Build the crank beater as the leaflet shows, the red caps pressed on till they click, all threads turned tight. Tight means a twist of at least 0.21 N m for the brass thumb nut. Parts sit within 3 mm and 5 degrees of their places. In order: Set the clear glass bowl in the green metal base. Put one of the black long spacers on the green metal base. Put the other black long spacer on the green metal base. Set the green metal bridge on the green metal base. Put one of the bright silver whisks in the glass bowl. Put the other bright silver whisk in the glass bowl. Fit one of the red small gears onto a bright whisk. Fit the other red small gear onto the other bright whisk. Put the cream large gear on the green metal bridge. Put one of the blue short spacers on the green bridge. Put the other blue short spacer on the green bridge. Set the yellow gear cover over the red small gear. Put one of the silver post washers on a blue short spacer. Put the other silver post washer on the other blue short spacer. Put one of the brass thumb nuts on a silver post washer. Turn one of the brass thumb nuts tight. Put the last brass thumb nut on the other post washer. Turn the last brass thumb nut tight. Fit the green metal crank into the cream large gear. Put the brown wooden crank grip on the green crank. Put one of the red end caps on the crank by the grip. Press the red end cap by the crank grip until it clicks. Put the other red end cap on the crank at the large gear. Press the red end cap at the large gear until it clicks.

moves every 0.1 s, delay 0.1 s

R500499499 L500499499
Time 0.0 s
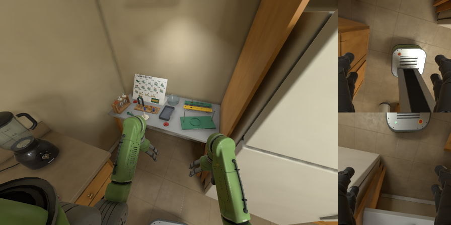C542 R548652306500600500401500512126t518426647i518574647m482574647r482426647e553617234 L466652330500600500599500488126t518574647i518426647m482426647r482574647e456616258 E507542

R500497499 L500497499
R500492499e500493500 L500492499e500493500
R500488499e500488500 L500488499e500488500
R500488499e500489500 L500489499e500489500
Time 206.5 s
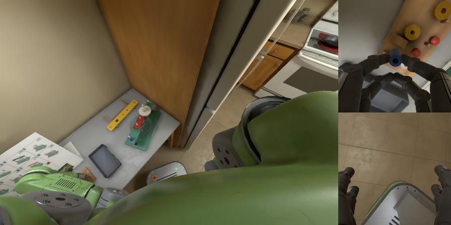C560 R581773208537588471450492414126t518426647i518574647m482574647r482426647e551643243 L377685248500600500401500514013t518515646i518486646m482493646r482504646e452627229 E480560

L507492529500499500500
L510488543
L513487549500499500500
L516486552
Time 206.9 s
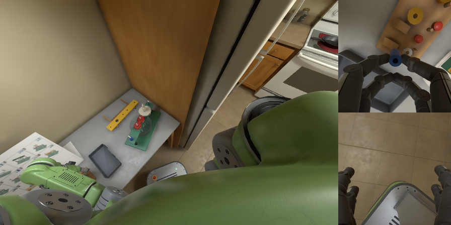C560 R581773208537588471450492414126t518426647i518574647m482574647r482426647e551643244 L380682258500600500401500513013t518515646i518486646m482493646r482504646e451626229 E480560

L517486552
L518485551501499500500e489494511
L520486550
L522486550
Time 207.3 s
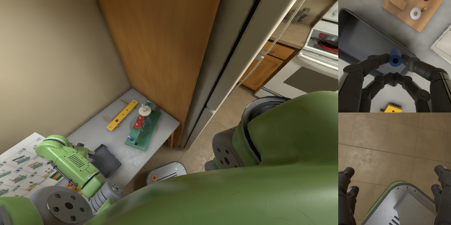C560 R581773208537588471450492414126t518426647i518574647m482574647r482426647e551643243 L386677279499600499401499512013t518515646i518486646m482493646r482504646e447625232 E480560

L523486550
L524485549500499500500
L525486548
L527486547501499499500
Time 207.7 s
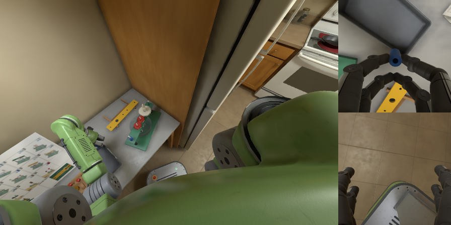C560 R581773208537588471450492414126t518426647i518574647m482574647r482426647e551643243 L396671299499600499401499511013t518515646i518486646m482493646r482504646e443623240 E480560

L528486546501499499500
L529485544501499500500
L531485544501499500500
L532485542
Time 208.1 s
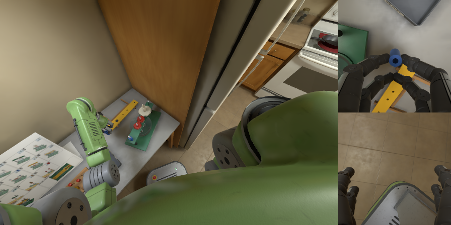C560 R581773208537588471450492414126t518426647i518574647m482574647r482426647e551643243 L407665318499600499400499509013t518515646i518486646m482493646r482504646e440620251 E480560

L533485542
L534485541501499500500
L536486540
L537486538
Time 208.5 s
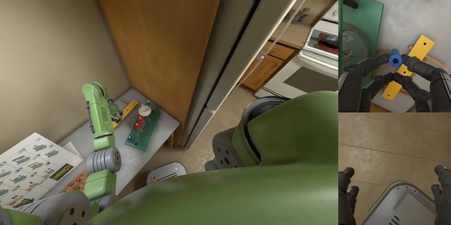C560 R581773208537588471450492414126t518426647i518574647m482574647r482426647e551643243 L420659335498600499400499508013t518515646i518486646m482493646r482504646e442616264 E480560

L537485537501499500500
L539485536
L540485535
L541485534
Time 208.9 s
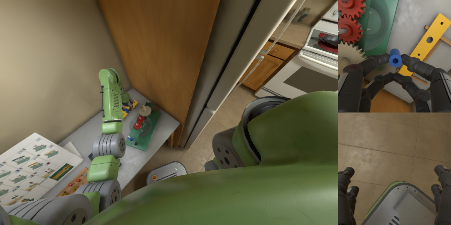C560 R581773208537588471450492414126t518426647i518574647m482574647r482426647e551643243 L436654351498600499400498507013t518515646i518486646m482493646r482504646e446611278 E480560

L541485532501499500500
L543485531
L543485529
L538487524
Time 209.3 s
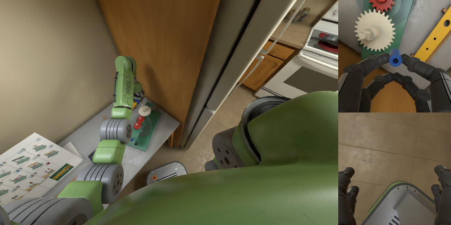C560 R580773208537588471450492414126t518426647i518574647m482574647r482426647e551643243 L453648365498600499400498506013t518515646i518486646m482493646r482504646e453603290 E480560

L531489518501499499500
L517494510
L506497503
hold
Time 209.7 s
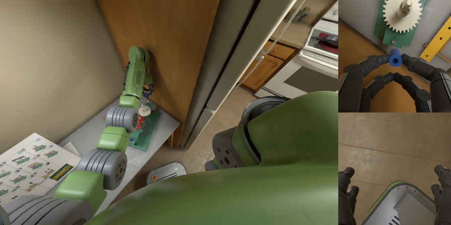C560 R580773208537588470450492414126t518426647i518574647m482574647r482426647e551643242 L466644373498600499400498505013t518515646i518486646m482493646r482504646e459596298 E480560

hold
hold
hold
L499499498
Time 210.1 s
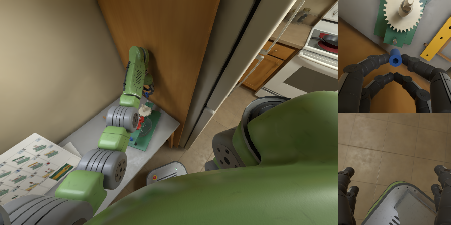C560 R581773208537588471450492414126t518426647i518574647m482574647r482426647e551643243 L466644373498600500400498505013t518515646i518486646m482493646r482504646e459596298 E480560

hold
hold
hold
L499503490500500501500
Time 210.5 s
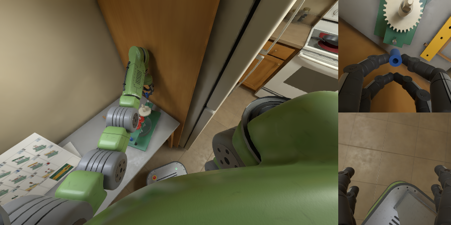C560 R580773208537588471450492414126t518426647i518574647m482574647r482426647e551643243 L466644373498600500400498505013t518515646i518486646m482493646r482504646e459596298 E480560

L499507483
L500506485
hold
L500501498
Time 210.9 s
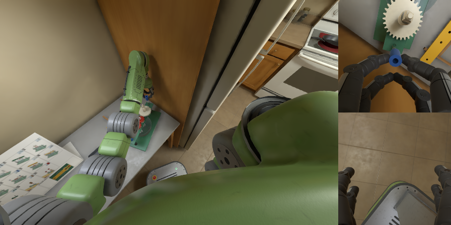C560 R580773208537588471450492414126t518426647i518574647m482574647r482426647e551643243 L466646369498600500400498505013t518515646i518486646m482493646r482504646e459600294 E480560

L499505499
L499507500
L499506499
hold
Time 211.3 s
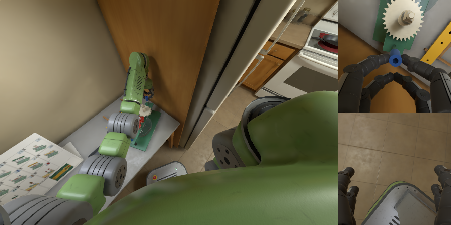C560 R580773208537588470450492414126t518426647i518574647m482574647r482426647e551643243 L466648369497600500400497505013t518515646i518486646m482493646r482504646e459601294 E480560

L500500498
hold
hold
L500506499
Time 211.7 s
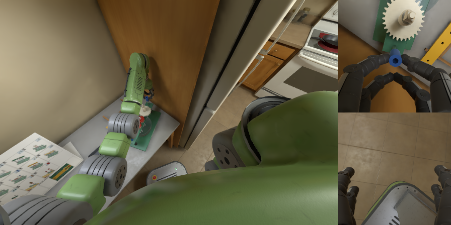C560 R580773208537588471450492414126t518426647i518574647m482574647r482426647e551643243 L466648369498600500400498505013t518515646i518486646m482493646r482504646e459601294 E480560

L499511499
L499515499
L499513499t500488495i500516494
L500508498
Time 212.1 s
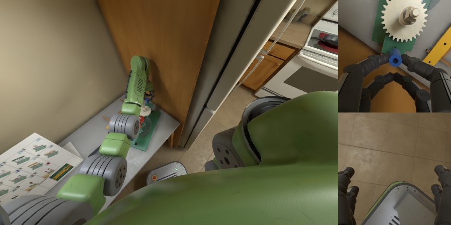C560 R580773208537588471450492414126t518426647i518574647m482574647r482426647e551643243 L466653369498600499400498505013t518515646i518486646m482493646r482504646e459603294 E480560

hold
hold
hold
hold
L499510499
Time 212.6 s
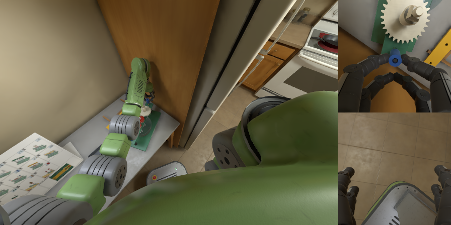C560 R580773208537588471450492414126t518426647i518574647m482574647r482426647e551643243 L466655369498600500400498505013t518515646i518486646m482493646r482504646e459604293 E480560

L499520499
L499521498
L499514499t500492497i500512496m500512495r500487494
Lt500497499i500504499m500504498r500496498
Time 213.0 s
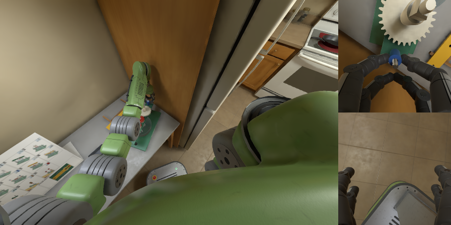C560 R580773208537588471450492414126t518426647i518574647m482574647r482426647e551643243 L466661369498600499400498505013t518515646i518486646m482493646r482504646e459607293 E480560

L500502498t500501500i500499500m500499500r500501500
Lt500501500i500499500m500499500r500501500
Lt500502500i500499500m500498500r500501500
Lt500502500i500498500m500498500r500502500
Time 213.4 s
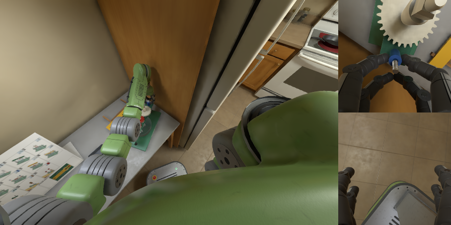C560 R580773208537588471450492414126t518426647i518574647m482574647r482426647e551643243 L466663369498600500400498505017t518517646i518484647m482491646r482506647e459608293 E480560

Lt500506500i500494500m500493500r500507500
Lt500507500i500493500m500488500r500515500
Lt500504500i500496500r500514500
Lt501500500m500493500r500510500
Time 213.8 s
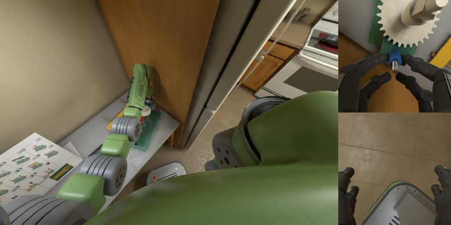C560 R580773208537588471450492414126t518426647i518574647m482574647r482426647e551643243 L466663369498600500400498505027t518523646i518479647m482485646r482512647e459608293 E480560

Lt500499500
Lt500499500
hold
hold
L499485499t500505500i500494500m500494500r500506500
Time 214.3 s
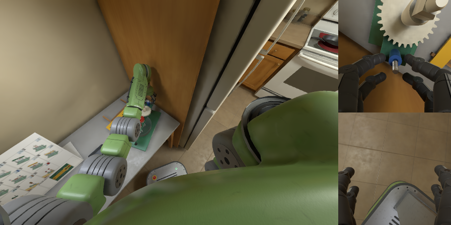C560 R580773208537588471450492414126t518426647i518574647m482574647r482426647e551643243 L466663369498600500400498505029t518523647i518477647m482478646r482522647e459608293 E480560

L499471499t500511500i500489500m500488500r500512500e500486501
L498460499t500515500i500484500m500484500r500516500
L495462497500502500500t500513500i500487500m500486500r500514500
L485472496500504500500
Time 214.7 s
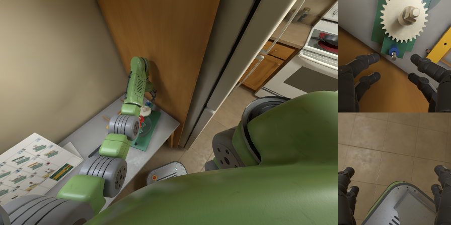C560 R580773208537588471450492414126t518426647i518574647m482574647r482426647e551643243 L465651369498600500400498505055t518536647i518465647m482465647r482535647e459603293 E480560

L475487495500507500500m500496500r500504500
L463503494499509500500
L455513493499512500500
L450519492500513499500
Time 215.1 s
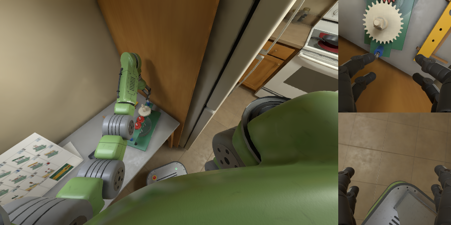C560 R580773208537588471450492414126t518426647i518574647m482574647r482426647e551643243 L454648367498600500401498516065t518541647i518460647m482459646r482541647e454601292 E480560

L449521492500513499500
L450521491500513500500
L450520491500513500500
L450520492500513500500
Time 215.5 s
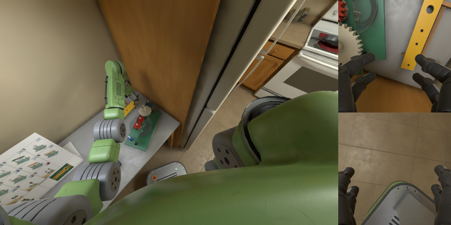C560 R581773208537588471450492414126t518426647i518574647m482574647r482426647e551643243 L434656364499600500406499534065t518541647i518460647m482459646r482541647e445605289 E480560

L451521492500513500500
L456524493500512500500
L463528493500510500500
L475536496500506500500
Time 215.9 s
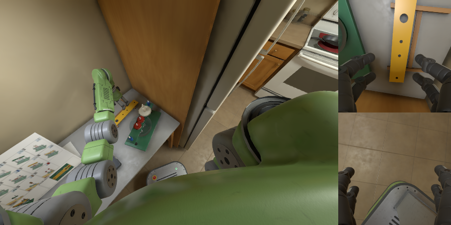C560 R581773208537588471450492414126t518426647i518574647m482574647r482426647e551643243 L415666362500600500414500550065t518541647i518460647m482459646r482541647e436607288 E480560

L487544497501503500500
L496543498
L500535499501500501500
L501520499
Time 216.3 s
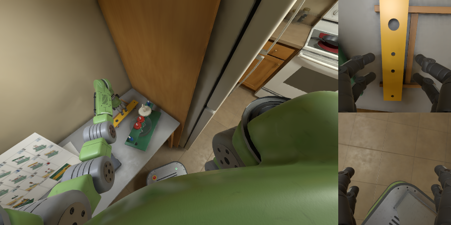C560 R581773208537588471450492414126t518426647i518574647m482574647r482426647e551643243 L410683361500600500416500554065t518541647i518460647m482459646r482541647e433611288 E480560

L501507499
hold
hold
hold
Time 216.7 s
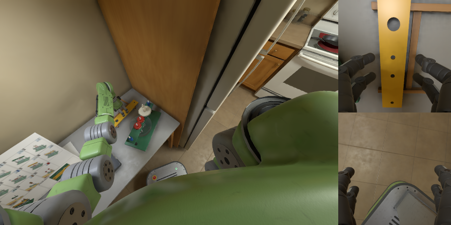C560 R581773208537588471450492414126t518426647i518574647m482574647r482426647e551643243 L410686361499600500416500554065t518541647i518460647m482459646r482541647e433612288 E480560

hold
L501499500
hold
L501499500
hold
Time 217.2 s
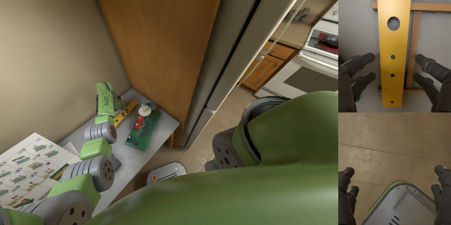C560 R581773208537588471450492414126t518426647i518574647m482574647r482426647e551643243 L410686361499600500416499554065t518541647i518460647m482459646r482541647e433612288 E480560

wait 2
L502507498
L503514498
L503520498500500499500
L501519499
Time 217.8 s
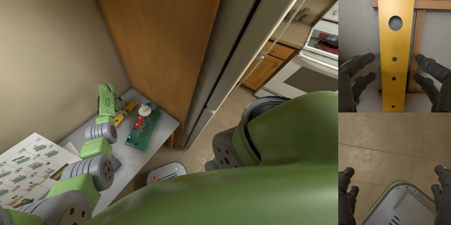C560 R581773208537588471450492414126t518426647i518574647m482574647r482426647e551643243 L411690361500600500416500554065t518541647i518460647m482459646r482541647e433613288 E480560

L500516499
L500511499
L500505499
hold
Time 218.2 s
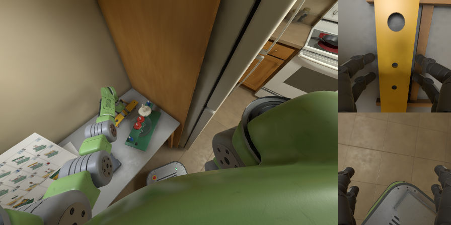C560 R581773208537588471450492414126t518426647i518574647m482574647r482426647e551643243 L411696361500600500416500554065t518541647i518460647m482459646r482541647e433612290 E480560

L500500499
Lt500497500i500503500m500503500r500497500
Lt500495500i500505500m500505500r500495500
Lt500495500m500505500
Lt500495500i500505500m500505500r500495500
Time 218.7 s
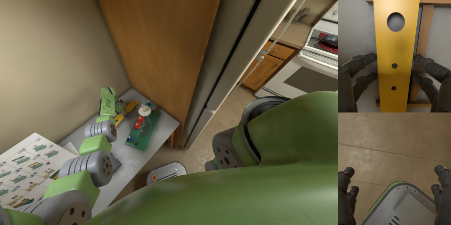C560 R581773208537588471450492414126t518426647i518574647m482574647r482426647e551643243 L411697361500600500416500554058t518537647i518463647m482462647r482538647e432612290 E480560

Lt500495500i500506500m500505500r500495500
Lt500495500m500505500r500495500
Lt500501500i500500499m500499500r500495500
Lt500489498i500516496m500515497r500485497
Lt500478494i500532490m500531491r500470491
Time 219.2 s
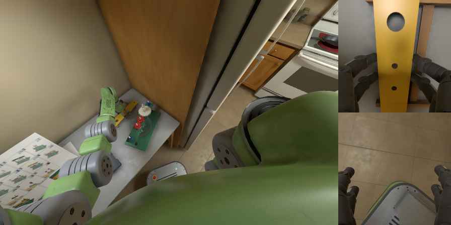C560 R581773208537588471450492414126t518426647i518574647m482574647r482426647e551643243 L411697361500600500416500554053t518535647i518465647m482465647r482534647e432612290 E480560

Lt500469489i500543482m500543483r500459483
L500498499m500541483
L500492499i500542483
L500485499t500471490
L500481500
